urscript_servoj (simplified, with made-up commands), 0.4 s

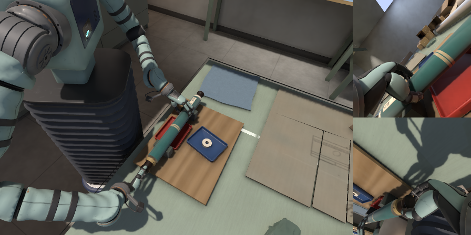R joints -24 52 -13 95 130 -61 106, 241 -307 64, 49 87 0, -19 11 -98, 28, tips 13 18 104, 17 59 105, 3 58 104. L joints 23 20 -67 96 -14 -53 81, 389 -46 70, 37 -21 -91, -79 45 -42, 38, tips 13 -14 104, 17 -65 105, 3 -66 105. Torso joints 329. Base. Camera 336 -618 753, 2 63 -78, 100 1 3
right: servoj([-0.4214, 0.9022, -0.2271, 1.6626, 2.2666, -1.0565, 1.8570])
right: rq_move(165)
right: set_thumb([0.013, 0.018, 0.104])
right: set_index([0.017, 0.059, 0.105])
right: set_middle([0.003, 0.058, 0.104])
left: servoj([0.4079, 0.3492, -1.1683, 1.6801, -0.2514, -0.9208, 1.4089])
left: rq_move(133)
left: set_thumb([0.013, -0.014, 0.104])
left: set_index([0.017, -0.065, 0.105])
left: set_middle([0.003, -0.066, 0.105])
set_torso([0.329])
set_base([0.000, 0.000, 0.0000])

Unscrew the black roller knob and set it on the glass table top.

right: servoj([-0.6017, 0.4146, 0.1094, 1.7004, 2.0738, -0.8877, 0.8552])
right: rq_move(213)
right: set_thumb([0.014, 0.036, 0.099])
right: set_index([0.017, 0.048, 0.102])
right: set_middle([0.004, 0.056, 0.103])
left: servoj([0.4078, 0.3456, -1.1695, 1.6673, -0.2562, -0.9150, 1.4123])
left: rq_move(179)
left: set_thumb([0.017, -0.053, 0.089])
left: set_index([0.017, -0.037, 0.097])
left: set_middle([0.003, -0.050, 0.100])
